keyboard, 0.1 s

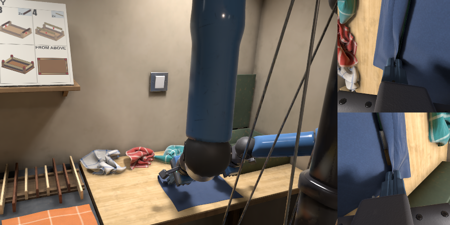R 218 522 1044, -30 74 60, -30 -67 68, 2. L 40 523 963, -30 74 60, 31 67 -68, 2. Base. Camera 549, 1 26 97, 100 -5 0

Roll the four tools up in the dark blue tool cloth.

R> d1 f1 z12 L> f1 z12
